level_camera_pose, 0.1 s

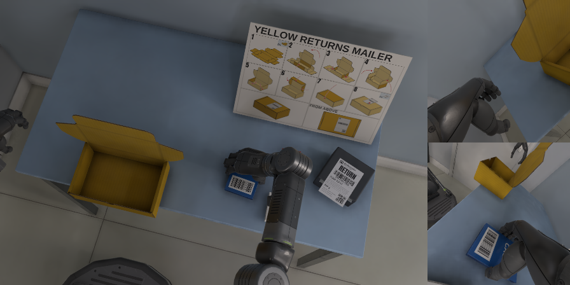R 98 1288 337, -1 100 0, -94 -1 34, 82, tips 15 0 124, 21 97 125, 4 97 125, -13 99 122, -28 94 107. L -529 1185 419, 1 100 7, -42 7 -91, 57, tips 15 -11 124, 21 -83 125, 4 -83 125, -12 -83 121, -27 -85 109. Base. Camera 2082, 1 95 32, 100 -1 0
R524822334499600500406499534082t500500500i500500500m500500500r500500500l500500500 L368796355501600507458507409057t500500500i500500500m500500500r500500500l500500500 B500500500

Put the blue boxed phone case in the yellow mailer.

R525822334500600499406500534065t501520500i500489501m500492500r500497500l500499500 L368796355501600507458507409058t500499500i501499500l500501500
